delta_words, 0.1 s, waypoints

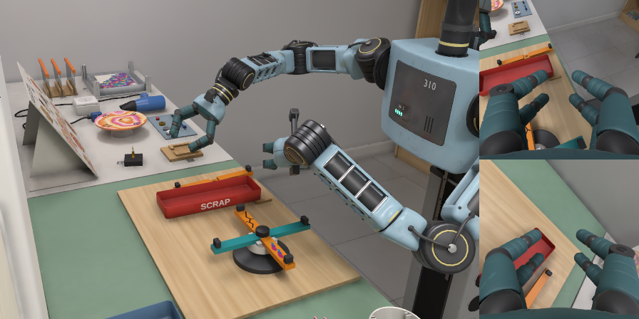R -127 497 1149, -60 64 -48, -80 -47 38, 44, tips 19 -30 131, 19 30 131, -19 30 131, -19 -30 131. L 115 494 1040, -10 55 83, 99 4 10, 30, tips 19 24 130, 19 -22 130, -19 -22 130, -19 22 130. Base. Camera 697, 1 43 90, 100 -2 0

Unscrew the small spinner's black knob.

R near 1 tipaway 0 open 1t500500499i500500501m500500501r500500501 L down 9 away 2 tipnear 7 cw 4 tipleft 1 open 2t500501500i500498500m500498500r500502500 B500500500
